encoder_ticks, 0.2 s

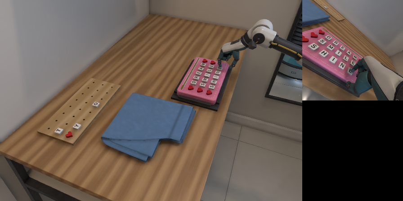R joints 27 65 75 63 -66 -3, 494 -646 69, 2 0 -100, 98 -19 2, 18, tips 15 24 124, 15 71 127, 6 43 74, -10 40 66, -21 39 60. Torso joints 258. Base. Camera 596 408 710, 18 -74 -65, -97 -24 0
2356,2792,2904,2770,1298,2010,18,15,24,124,15,71,127,6,43,74,-10,40,66,-21,39,60,258,0,0,2048

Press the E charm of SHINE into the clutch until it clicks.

2389,2785,2932,2718,1246,2076,19,15,24,124,15,71,126,6,44,74,-10,40,65,-21,39,59,259,0,0,2048
